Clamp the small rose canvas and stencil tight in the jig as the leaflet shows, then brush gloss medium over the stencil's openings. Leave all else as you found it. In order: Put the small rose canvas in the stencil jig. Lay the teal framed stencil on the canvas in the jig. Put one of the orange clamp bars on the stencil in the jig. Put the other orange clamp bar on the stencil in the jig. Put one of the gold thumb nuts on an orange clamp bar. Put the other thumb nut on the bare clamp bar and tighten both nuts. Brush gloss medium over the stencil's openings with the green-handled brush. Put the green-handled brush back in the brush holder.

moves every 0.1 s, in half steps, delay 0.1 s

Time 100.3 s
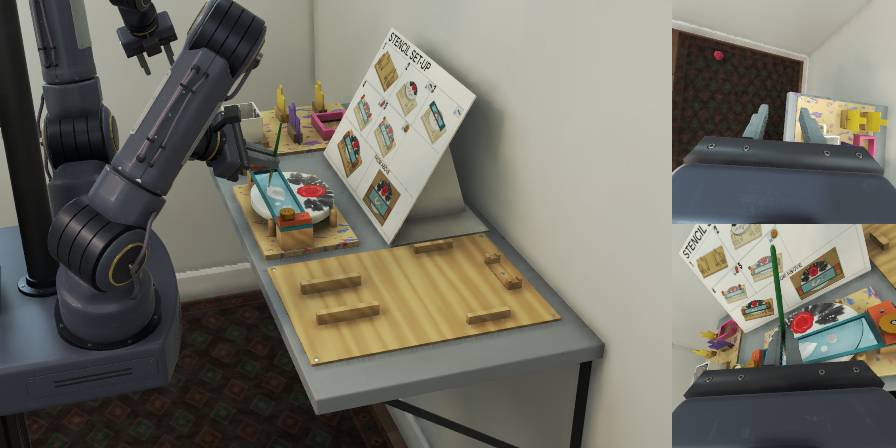C527 R472677656574546549523550417005e462597581 L404667759508584554592473528045e380579662

R500504472
R500504472
R501504474
R504504475e504496479
R508504474
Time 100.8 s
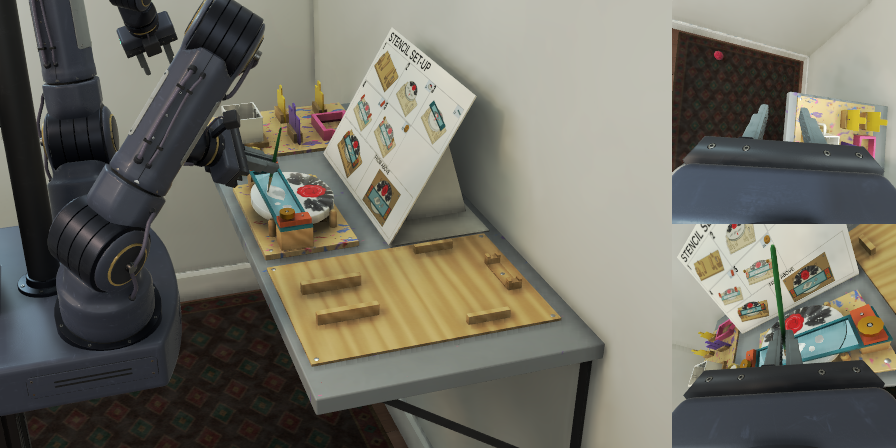C527 R472677650574546549523550417005e462596577 L404667759508584554592473528045e380579662

R511504475
R515504478
R519504477
R521504481
R521504484
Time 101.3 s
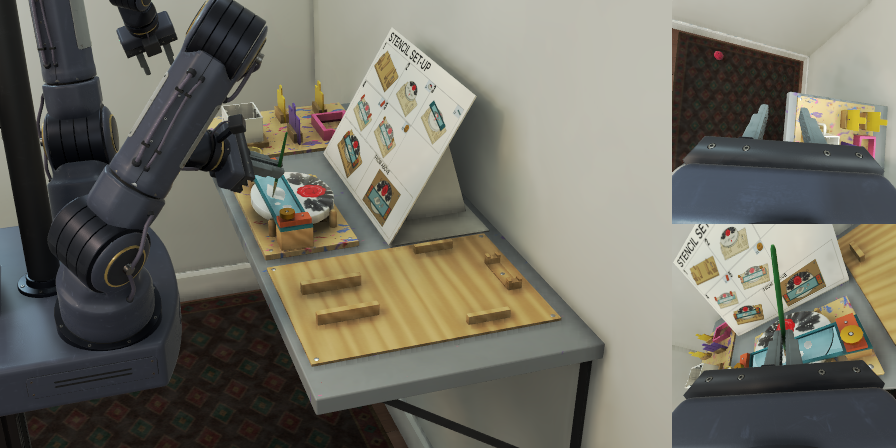C527 R475677645574546549524550417005e463595571 L404667759508584554592473528045e380579662

R516504484
R510504485
R506498490
R502492496
R491490517
